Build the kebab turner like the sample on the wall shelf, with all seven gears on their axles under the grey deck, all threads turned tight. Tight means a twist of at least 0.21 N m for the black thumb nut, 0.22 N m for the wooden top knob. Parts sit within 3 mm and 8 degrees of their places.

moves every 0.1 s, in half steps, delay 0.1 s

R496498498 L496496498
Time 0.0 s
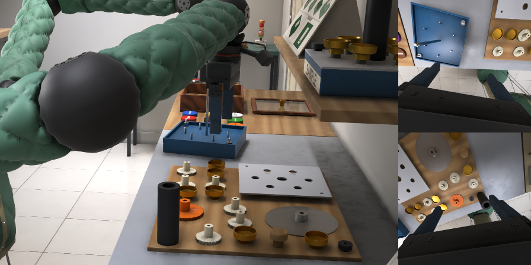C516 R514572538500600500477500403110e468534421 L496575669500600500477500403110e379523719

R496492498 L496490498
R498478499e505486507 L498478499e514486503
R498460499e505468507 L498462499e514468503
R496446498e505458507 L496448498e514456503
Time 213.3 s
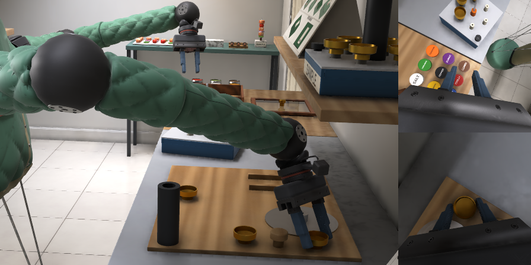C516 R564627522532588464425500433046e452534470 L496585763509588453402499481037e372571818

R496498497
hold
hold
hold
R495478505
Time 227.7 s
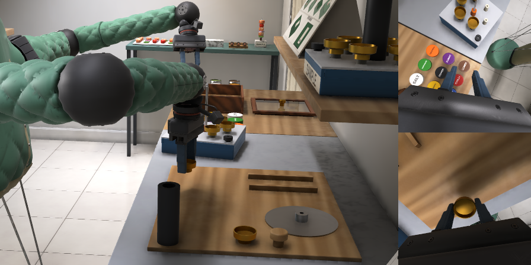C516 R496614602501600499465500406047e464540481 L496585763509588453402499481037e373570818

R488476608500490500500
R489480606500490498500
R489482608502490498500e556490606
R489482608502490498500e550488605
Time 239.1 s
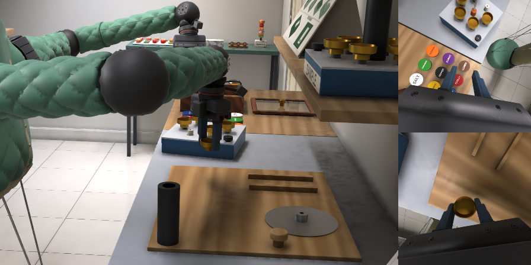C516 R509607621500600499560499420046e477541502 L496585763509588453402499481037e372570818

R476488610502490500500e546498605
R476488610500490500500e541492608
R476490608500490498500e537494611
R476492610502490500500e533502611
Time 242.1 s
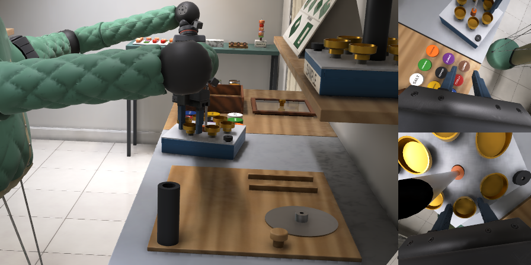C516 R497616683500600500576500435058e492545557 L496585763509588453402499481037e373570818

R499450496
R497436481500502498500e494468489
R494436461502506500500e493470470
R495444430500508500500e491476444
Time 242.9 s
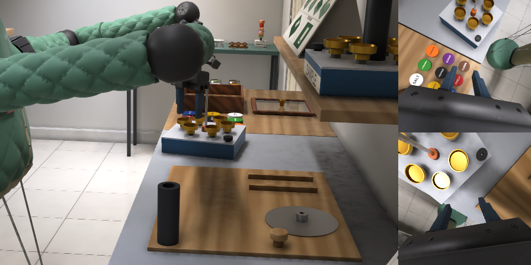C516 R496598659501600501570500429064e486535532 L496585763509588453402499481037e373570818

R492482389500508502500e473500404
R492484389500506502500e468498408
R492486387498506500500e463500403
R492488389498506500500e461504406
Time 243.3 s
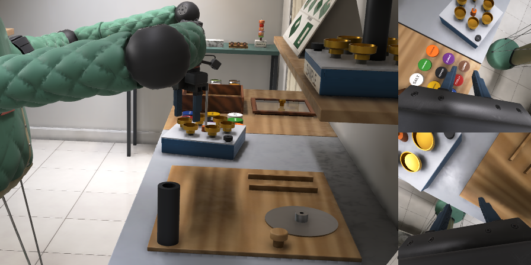C516 R495595635501600501567500426064e479534509 L496585763509588453402499481037e373570818

R492488387500508502500e456510408
R492486389500508502500e452510407
R492488387500506500500e446512408
R492488389498506500500e443510412
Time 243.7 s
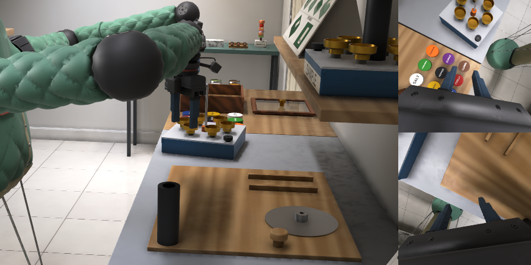C516 R494593612501600501563500422064e467535488 L496585763509588453402499481037e373570818

R492488387498508500500e439512415
R494488388500508500500e435514416
R492490387500506500500e430518418
R492490387500506500500e427516423
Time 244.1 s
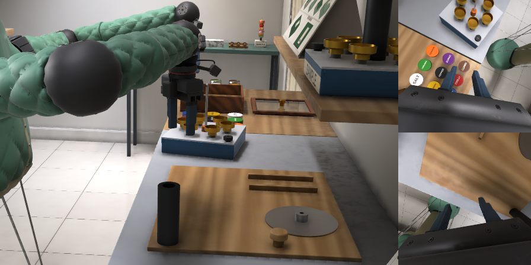C516 R492591589501600501559500419064e452537468 L496585763509588453402499481037e373570818

R492490389500506500500e426518429
R492488387498508500500e424522431
R492490385498508502500e422522434
R492492387500506502500e421522440
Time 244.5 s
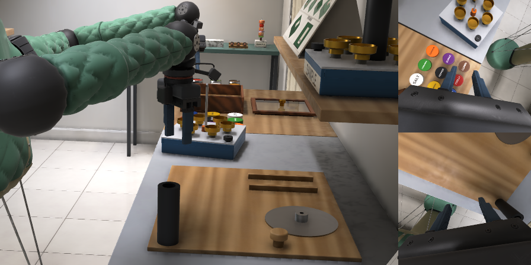C516 R491589566501600500555500416064e434541453 L496585763509588453402499481037e373570818

R492494387500506500500e418522444
R492496389498508500500e423524451
R492500389498508500500e422526455
R494508388500508500500e420526458
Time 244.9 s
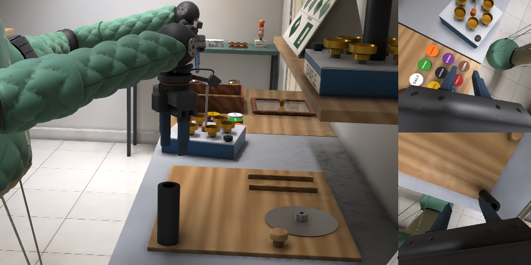C516 R490588542501600500550500414064e415546441 L496585763509588453402499481037e373570818

R493516393500508500500
R493522420500508500500
R496526449498506500500
R498518475
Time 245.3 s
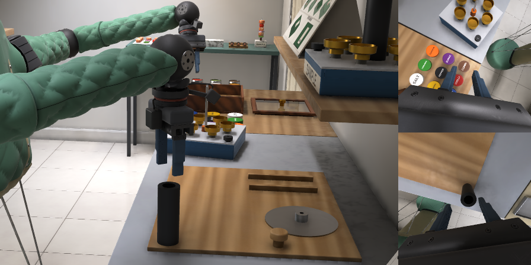C516 R489593525500600500546500411064e402552435 L496585763509588453402499480037e373570818

hold
hold
hold
R498512500502502500500
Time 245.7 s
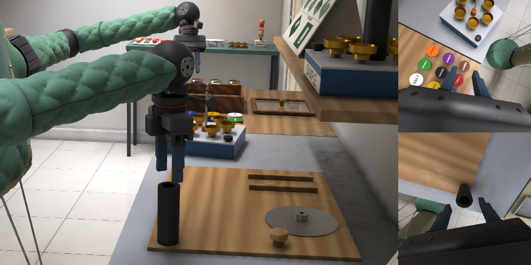C516 R489594524500600500546499411064e401552434 L496585763509588453402499481037e373570818

R498528500
R498538498
R498538498
R496536499
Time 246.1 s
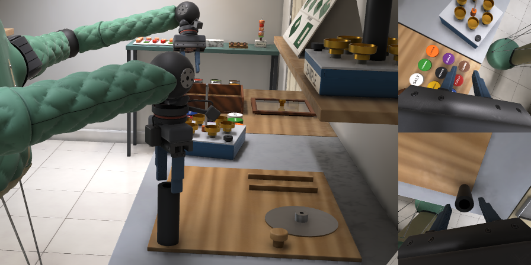C516 R489601524500600500545500411064e401555434 L496585763509588453402499481037e373570818

R496534499
R498520498
hold
hold
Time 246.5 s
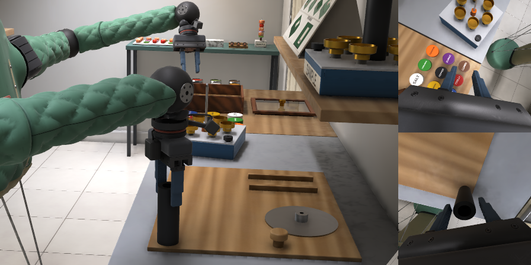C516 R489606524500600500545500411064e401556434 L496585763509588453402499481037e373570818

hold
R498496500500500500468
hold
R498498498
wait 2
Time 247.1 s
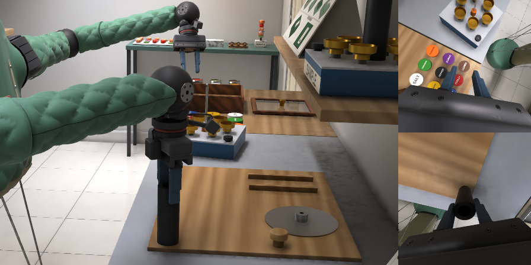C516 R489606525500600500545500411043e401556434 L496585763509588453402499481037e373570818

hold
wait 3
R497478504e513488506
R499454516e523478510
R503438545e549470522
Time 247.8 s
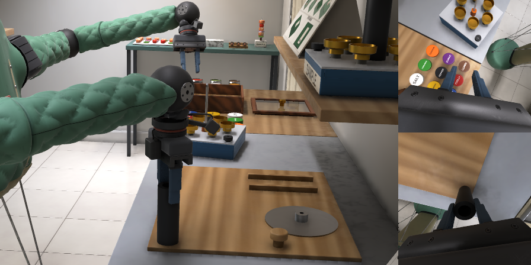C516 R489603525500600500545500411043e402554434 L496585763509588453402499481037e373570818

R506436572e568466529
R509442591e585462540
R510450597e590462547
R510456601e593462554
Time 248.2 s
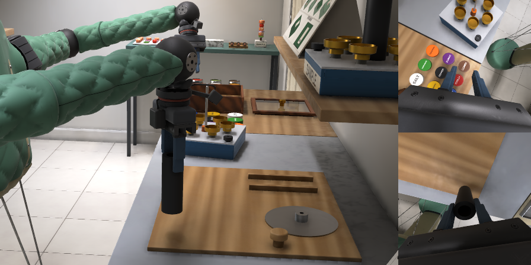C516 R491591541500600500545500411043e417546442 L496585763509588453402499481037e373570818

R510458603e592462558
R510462603e591462563
R510464603e588464567
R509464605e587466573
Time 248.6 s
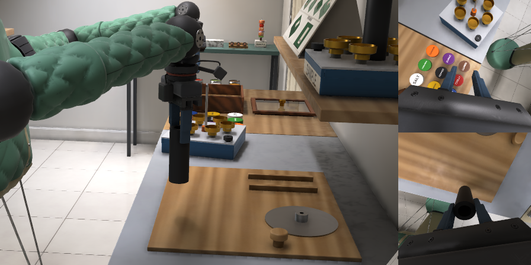C516 R493584563500600500545500411043e435538454 L496585763509588453402499481037e373570818

R510466603e583466576
R510466603e582468582
R510468601e576468583
R510468603e573466589
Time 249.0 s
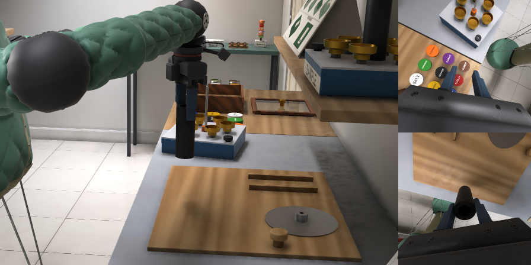C516 R496577585500600500545500411043e451530470 L496585763509588453402499481037e373570818

R511466605e572468595
R511466607e567470596
R509466605e561472599
R510468603e555474598
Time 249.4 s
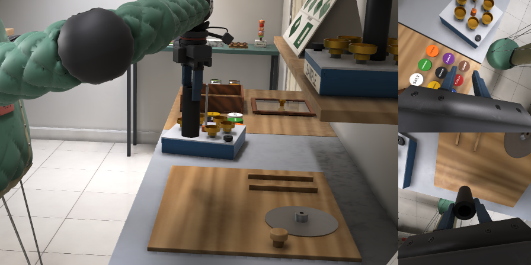C516 R499571608500600500545500411043e464523489 L496585763509588453402499481037e373570818

R509468605e552476602
R510468603e548476605
R510468603e543478606
R509466605e541480610
